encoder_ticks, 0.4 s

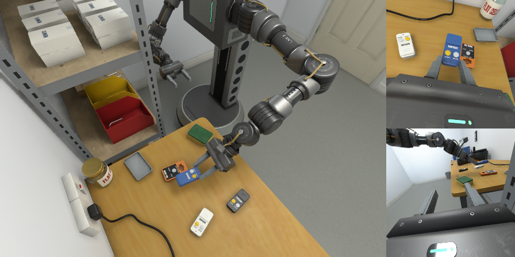R joints 34 6 -59 104 -31 -6 -139, 389 214 104, 1 100 0, 100 -1 1, 66. L joints 86 86 -101 91 -25 3 -93, 569 614 80, 76 -12 -64, -16 -99 1, 41. Torso joints 596. Camera 765 848 772, -33 -47 -82, -83 56 1
2438,2115,1375,3229,1700,1977,464,66,3027,3029,904,3088,1761,2080,993,41,596

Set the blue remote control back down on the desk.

2438,2115,1374,3229,1701,1978,463,66,3023,2974,765,3005,1904,2060,1047,31,596
